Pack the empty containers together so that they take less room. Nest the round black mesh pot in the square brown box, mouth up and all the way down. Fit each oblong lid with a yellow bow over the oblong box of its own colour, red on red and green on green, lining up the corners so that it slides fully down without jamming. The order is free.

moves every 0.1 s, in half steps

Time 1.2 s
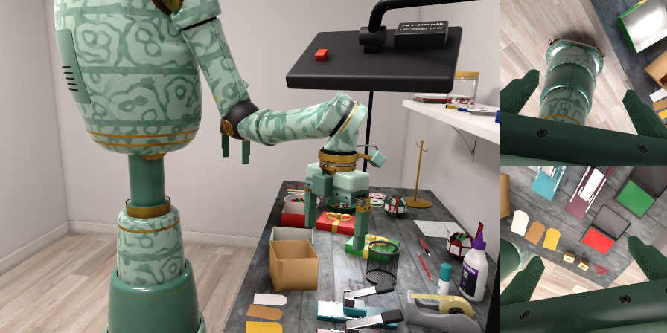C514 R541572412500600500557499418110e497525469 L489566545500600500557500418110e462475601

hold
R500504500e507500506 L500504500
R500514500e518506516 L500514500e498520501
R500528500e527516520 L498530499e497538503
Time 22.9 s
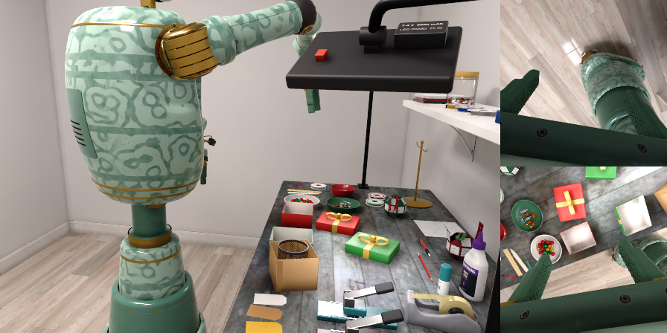C514 R556531571516599494465500406087e531464505 L448602605500600500557500418110e399508639

R501550498e508544500 L499550498e494558500
R500554500e510548501 L500552500500500500500e496560499
R500550500e510546501 L500550500e496556499
R498542499e508540500 L500542500e496548501
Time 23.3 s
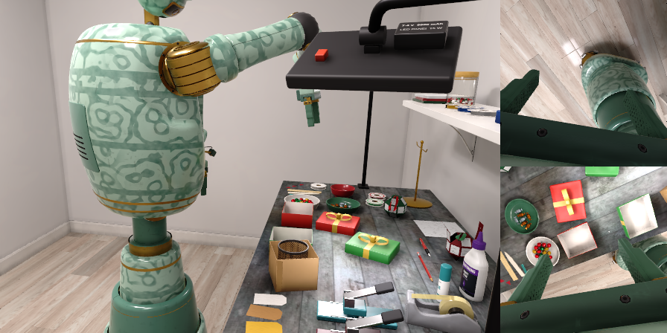C514 R556542571516599494465500406087e533473505 L448613605500600500557500418110e398520639

R498538499e508536500 L500538500e497546503
R501540498e508540500 L498540499e497548503
R501544498e511544499 L498544499e497552503
R500544500e511544499 L501544498e497554503
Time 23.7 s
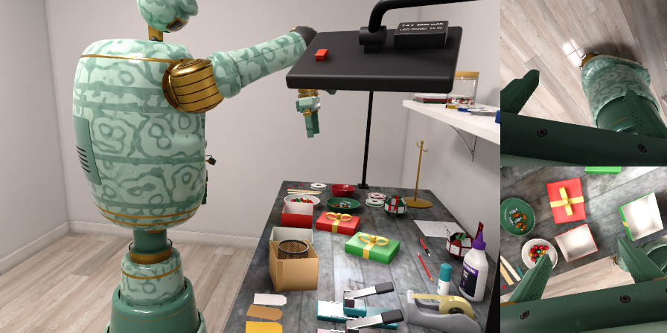C514 R556550571516599494465500406087e535482505 L448621605500600500557500418110e397530640

R500544500e510544501 L501544498e498554501
R498544499e512542501 L498546499e498552501
R498544499e512540501 L498544499e499548502
R501540498e510538501 L500540500e499546504
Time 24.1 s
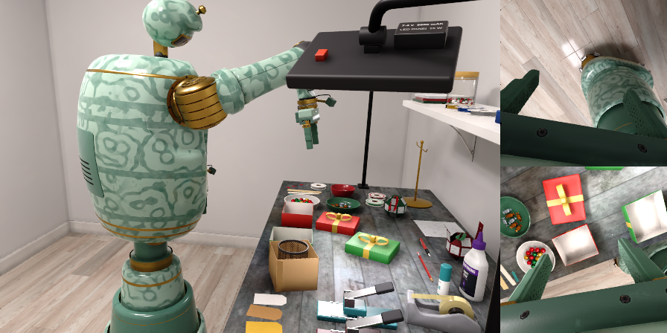C514 R556561571516599494465500406087e538491505 L448632605500600500557500418110e396541640

R501542498e512540501 L500542500e499550504
R500544500e515544500 L499544498e499552504
R500546500e514544502 L501544498e499552504
R500544500e514542502 L500544500e499552504
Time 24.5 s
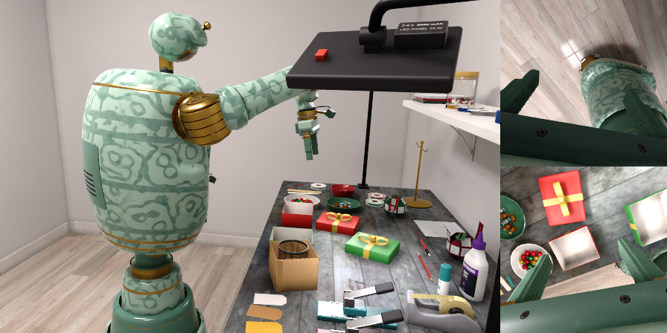C514 R556569571516599494465500406087e541500505 L448640605500600500557500418110e396552641

R499542498e515542500 L498544499e497552503
R499544498e515542500 L498544499e499552504
R500544500e516544503 L500546500500500500500e499552504
R500542500e514542502 L500542500e499550504
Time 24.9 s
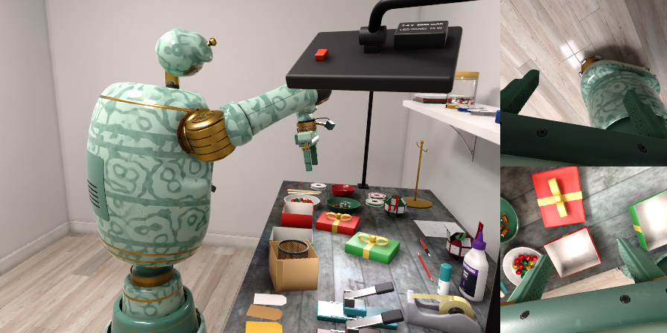C514 R556580571516599494465500406087e544509505 L448651605500600500557500418110e396563642

R498542499e514540502 L500542500e499550504
R499542498e516540501 L501542498e499550504
R499542498e516542501 L500542500e497550503
R500538500e516540501 L500540500e497548503
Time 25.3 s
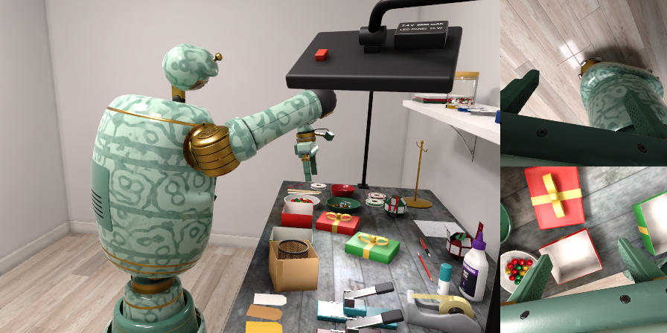C514 R556589571516599494465500406087e547517505 L448660605500600500557500418110e395573643

R498534499e514536502 L498536499e497546503
R498526499e513530500 L500528500e494542505
R499516498e509522498 L500518500e493532502
R499506498e504512499 L501508498e494520498
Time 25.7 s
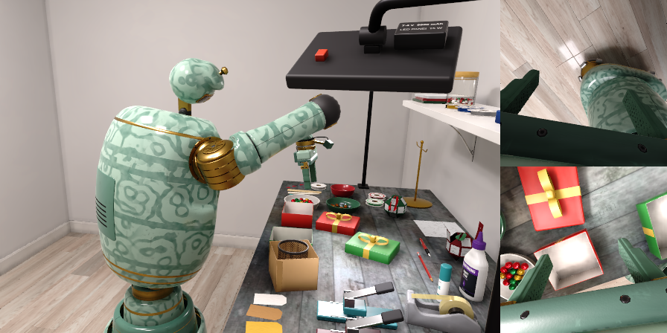C514 R556595571516599494465500406087e550523504 L448666605500600500557500418110e394582643

hold
hold
hold
hold
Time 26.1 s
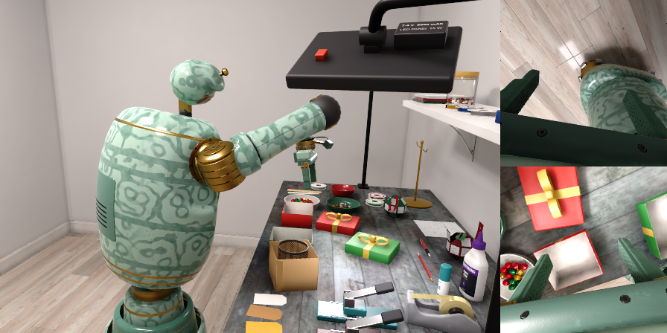C514 R556595571516599494465500406087e550524504 L449666605500600500557500418110e394583643

hold
R518508501501500502460
R543518504502500507460
R567530507503500511464
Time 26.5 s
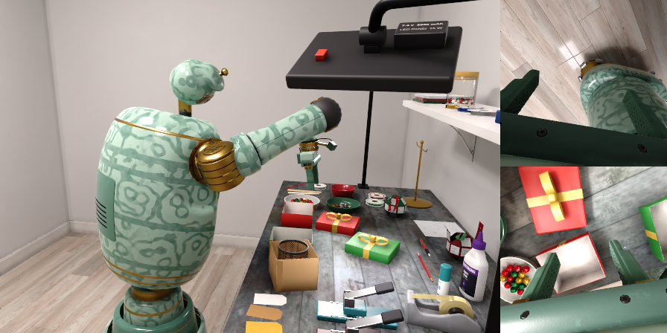C514 R558596571515599494465500406066e551526504 L448666605500600500557500418110e394583643

R581536509505500512500 L500500500
R585540510506498514500
R583542510506498514500
R566548509504500509500
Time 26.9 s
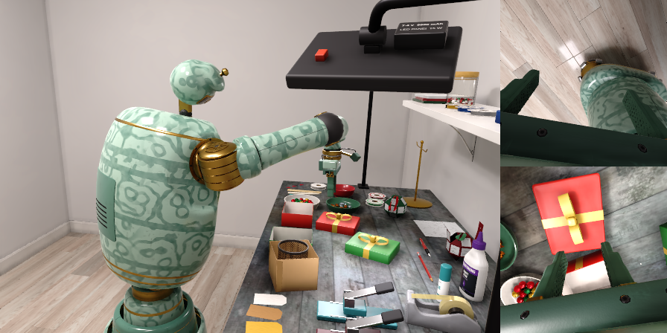C514 R577605574503600498466499406045e553537508 L448666605500600500557500418110e394583643

R544550505503500505500
R522544502
R508532500502500501500
R502516501
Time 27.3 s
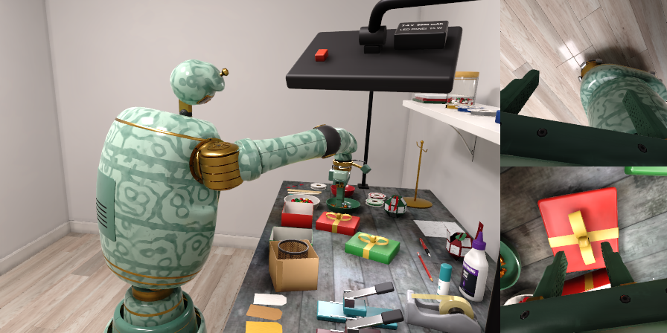C514 R583614575500600499466499406045e553545511 L449666605500600500557500418110e394583643

hold
hold
hold
R498520499
R498540499
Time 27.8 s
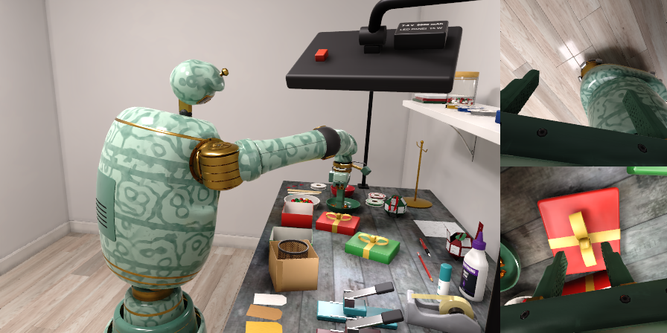C514 R584615575500600499466499406045e553546511 L448666605500600500557500418110e394583643

R498548501
R498542499
R498532499
R498524499
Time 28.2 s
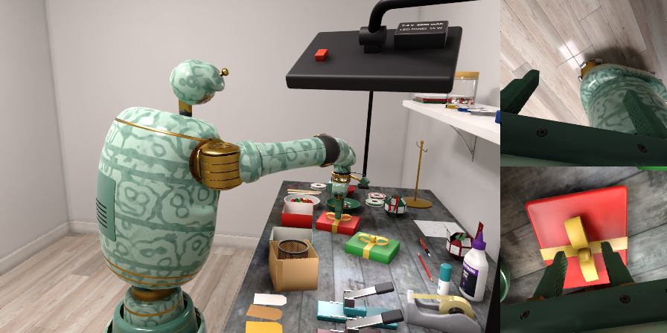C514 R583626575500600499466499406045e553552512 L448666605500600500557500418110e394583643

R500514500
hold
hold
R498498499500500500460
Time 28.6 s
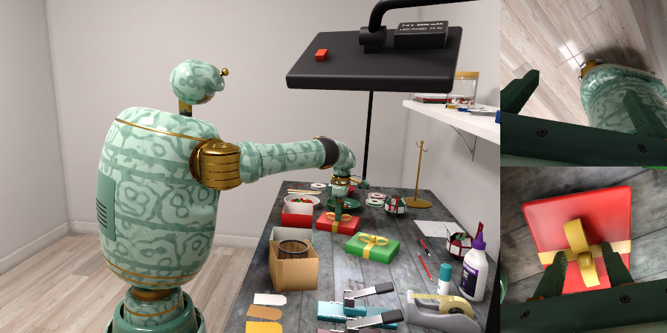C514 R583627575500600499466499406045e553553513 L448666605500600500557500418110e394583643

R498498499500500500460
R498498499500500500460
R501498498502500499483
hold
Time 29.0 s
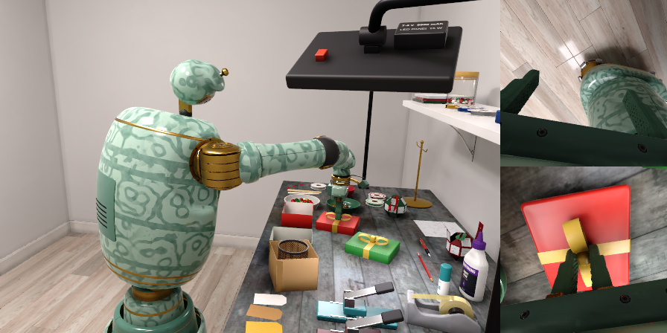C514 R583627575500600500466500406016e553553512 L448666605500600500557500418110e394583643

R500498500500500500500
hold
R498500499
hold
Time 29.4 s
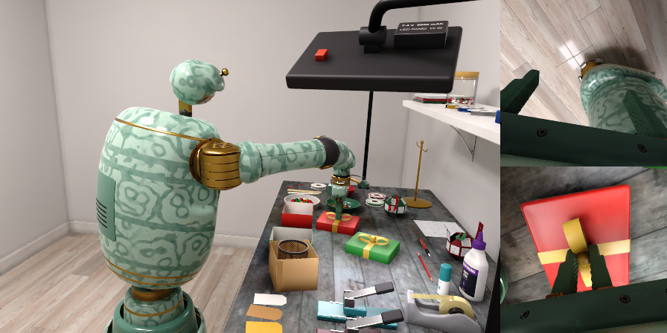C514 R583627575500600500466500406016e553553512 L448666605500600500557500418110e394583643

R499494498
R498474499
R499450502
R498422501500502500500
